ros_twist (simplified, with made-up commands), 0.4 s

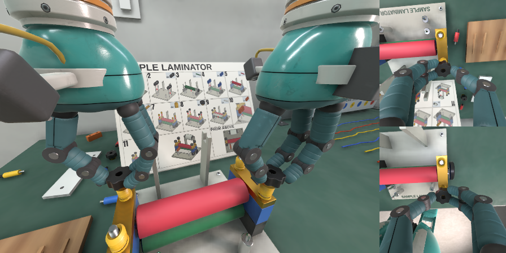R 326 -106 144, 0 -1 -100, 30 -95 1, 19, tips 0 -19 145, 12 16 146, -12 17 146. L 323 90 142, 1 1 -100, -18 98 1, 19, tips 0 21 145, 12 -15 146, -12 -15 146. Base. Head 0 26. Camera 201 0 267, 90 0 -44, 0 -100 0

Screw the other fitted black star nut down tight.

right_twist: {linear: {x: -0.002, y: 0.000, z: 0.001}, angular: {x: 0.01, y: 0.00, z: -0.06}}
right_gripper: {position: 0.028}
right_thumb: {thumb_x: 0.000, thumb_y: -0.054, thumb_z: 0.019}
right_index: {index_x: 0.000, index_y: 0.043, index_z: 0.012}
right_middle: {middle_x: 0.000, middle_y: 0.044, middle_z: 0.012}
left_twist: {linear: {x: 0.000, y: 0.000, z: 0.000}, angular: {x: 0.00, y: 0.00, z: 0.00}}
left_gripper: {position: 0.004}
left_thumb: {thumb_x: 0.000, thumb_y: 0.000, thumb_z: 0.000}
left_index: {index_x: 0.000, index_y: 0.000, index_z: 0.000}
left_middle: {middle_x: 0.000, middle_y: 0.000, middle_z: 0.000}
cmd_vel: {linear: {x: 0.000, y: 0.000}, angular: {z: 0.000}}
head: {pan: 0.00, tilt: 0.00}
